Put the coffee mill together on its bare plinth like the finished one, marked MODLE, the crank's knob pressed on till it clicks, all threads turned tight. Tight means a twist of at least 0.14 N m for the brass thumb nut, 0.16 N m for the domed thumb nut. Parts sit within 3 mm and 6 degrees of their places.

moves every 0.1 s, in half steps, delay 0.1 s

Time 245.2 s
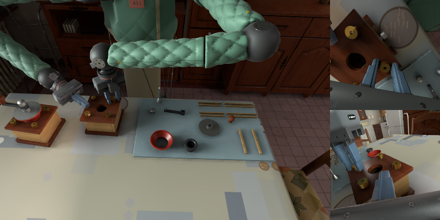C549 R427655386582519446446500416000e286584471 L451656396500600500577500564028e575579390

L500500502500436500500
L500496500500478500500
R496518502
L502498502500500500500
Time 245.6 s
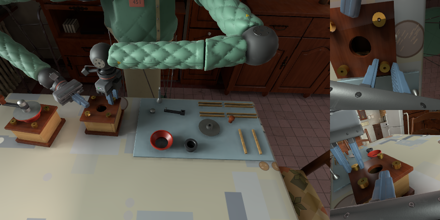C549 R427655386582518446446500416000e286583471 L451656396500600500538500593028e575583390

hold
L502498502500508500481
L500498502500546500500
L500498502500586500500e492480496
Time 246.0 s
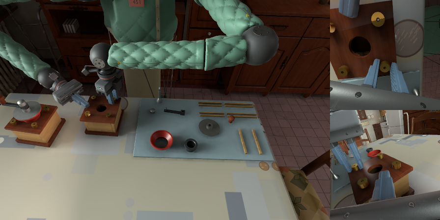C549 R427655386582519446446500416000e286583471 L451656396500600500544500590018e575583390

Re501498490 L500498502500606502500
L500498502500608502500
L502498502498610500500
L502498502498608500500
